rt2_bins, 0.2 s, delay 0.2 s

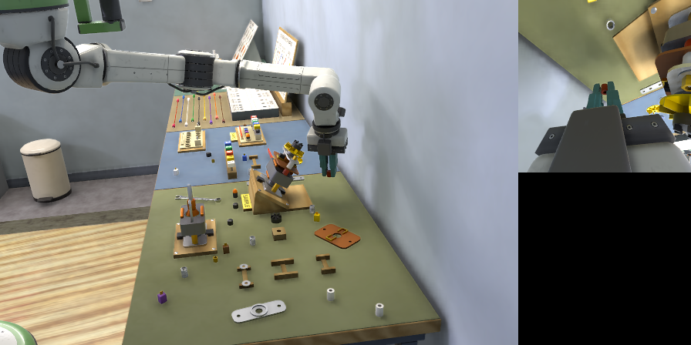R 942 157 88, 10 19 -98, -90 44 0, 13. Base. Camera 658 -991 608, 8 91 -40, 99 -11 -6

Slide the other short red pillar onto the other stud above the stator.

0 101 114 151 128 129 153 255 128 128 128
